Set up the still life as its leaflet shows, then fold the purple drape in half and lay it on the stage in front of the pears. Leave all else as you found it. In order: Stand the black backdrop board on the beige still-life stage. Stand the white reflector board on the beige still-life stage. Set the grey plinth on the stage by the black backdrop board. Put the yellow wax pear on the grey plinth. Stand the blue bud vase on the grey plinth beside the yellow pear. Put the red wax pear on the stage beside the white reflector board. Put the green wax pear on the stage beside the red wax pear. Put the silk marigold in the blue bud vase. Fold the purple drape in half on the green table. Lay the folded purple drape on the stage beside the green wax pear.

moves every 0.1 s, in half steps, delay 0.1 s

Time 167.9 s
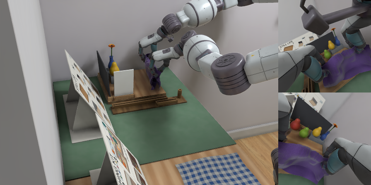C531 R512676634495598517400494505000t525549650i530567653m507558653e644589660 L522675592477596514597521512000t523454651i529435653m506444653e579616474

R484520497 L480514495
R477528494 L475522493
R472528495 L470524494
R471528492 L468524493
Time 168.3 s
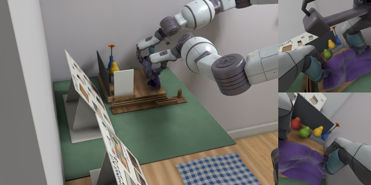C531 R508681633495598517400494505000t525549650i530567653m507558653e641591658 L518678591478596514597521512000t523454651i529435653m506444653e580617474

R471526492 L469522491
R471524492 L471524492e500500500
R471524492 L471526492e499498502
R469524491 L469526491
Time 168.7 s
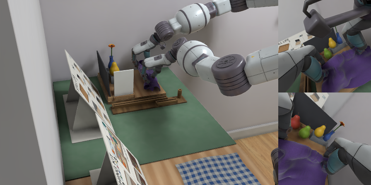C531 R501687631495598517400494505000t525549650i530567653m507558653e633596652 L510684589478596514597521512000t523454651i529435653m506444653e580618475

R467520491 L469524491
R467518491 L469522491
R469516491 L471520492
R475512491 L475516491
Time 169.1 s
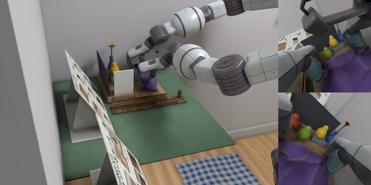C531 R494691629495598517400494505000t525549650i530567653m507558653e627600647 L504689587478596514597521512000t523454651i529435653m506444653e581619476

R482508492 L482512492
Re489496494 L491506497
R498500499
hold
